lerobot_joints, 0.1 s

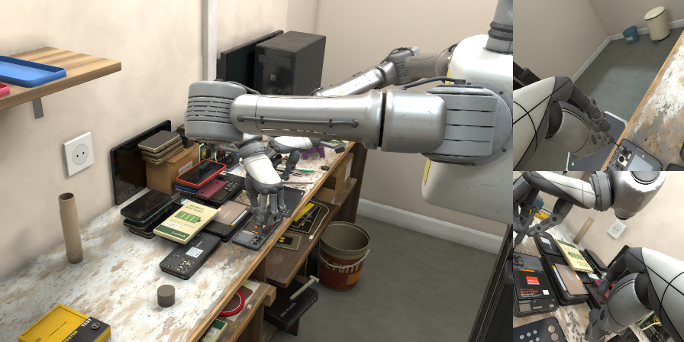R joints 44 65 -65 121 -157 26 -129, 529 -111 87, 29 30 -91, 64 64 42, 12, tips 16 31 122, 18 71 124, 7 47 80, -11 44 71. L joints 82 28 -100 79 -66 98 33, 468 83 84, -6 7 -100, 86 -50 -9, 1, tips 17 -43 133, 26 -59 136, 7 -60 135, -11 -65 130. Torso joints 712. Camera 80 967 710, 37 -81 -46, -90 -44 5
{"right_j1.pos": 44.4, "right_j2.pos": 64.9, "right_j3.pos": -64.8, "right_j4.pos": 121.3, "right_j5.pos": -157.1, "right_j6.pos": 25.9, "right_j7.pos": -129.3, "right_grip.pos": 12, "right_thumb_x.pos": 16.4, "right_thumb_y.pos": 30.8, "right_thumb_z.pos": 122.3, "right_index_x.pos": 18.2, "right_index_y.pos": 70.9, "right_index_z.pos": 123.7, "right_middle_x.pos": 7.0, "right_middle_y.pos": 46.9, "right_middle_z.pos": 80.0, "right_ring_x.pos": -11.0, "right_ring_y.pos": 43.8, "right_ring_z.pos": 71.1, "left_j1.pos": 81.9, "left_j2.pos": 27.9, "left_j3.pos": -99.7, "left_j4.pos": 78.6, "left_j5.pos": -66.4, "left_j6.pos": 97.5, "left_j7.pos": 32.7, "left_grip.pos": 1, "left_thumb_x.pos": 17.3, "left_thumb_y.pos": -42.5, "left_thumb_z.pos": 133.5, "left_index_x.pos": 26.3, "left_index_y.pos": -59.2, "left_index_z.pos": 135.7, "left_middle_x.pos": 6.5, "left_middle_y.pos": -59.6, "left_middle_z.pos": 135.3, "left_ring_x.pos": -11.2, "left_ring_y.pos": -65.1, "left_ring_z.pos": 130.4, "t1.pos": 712.3}

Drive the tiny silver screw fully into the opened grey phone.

{"right_j1.pos": 44.4, "right_j2.pos": 64.9, "right_j3.pos": -64.7, "right_j4.pos": 121.3, "right_j5.pos": -157.1, "right_j6.pos": 25.9, "right_j7.pos": -129.3, "right_grip.pos": 11, "right_thumb_x.pos": 16.7, "right_thumb_y.pos": 30.7, "right_thumb_z.pos": 122.3, "right_index_x.pos": 18.3, "right_index_y.pos": 70.1, "right_index_z.pos": 123.7, "right_middle_x.pos": 7.0, "right_middle_y.pos": 47.2, "right_middle_z.pos": 79.8, "right_ring_x.pos": -10.3, "right_ring_y.pos": 43.9, "right_ring_z.pos": 70.7, "left_j1.pos": 81.8, "left_j2.pos": 27.9, "left_j3.pos": -99.7, "left_j4.pos": 78.6, "left_j5.pos": -66.5, "left_j6.pos": 97.4, "left_j7.pos": 32.7, "left_grip.pos": 0, "left_thumb_x.pos": 20.0, "left_thumb_y.pos": -55.7, "left_thumb_z.pos": 128.8, "left_index_x.pos": 23.3, "left_index_y.pos": -47.9, "left_index_z.pos": 131.3, "left_middle_x.pos": 6.5, "left_middle_y.pos": -57.3, "left_middle_z.pos": 134.1, "left_ring_x.pos": -11.1, "left_ring_y.pos": -65.2, "left_ring_z.pos": 130.3, "t1.pos": 712.3}
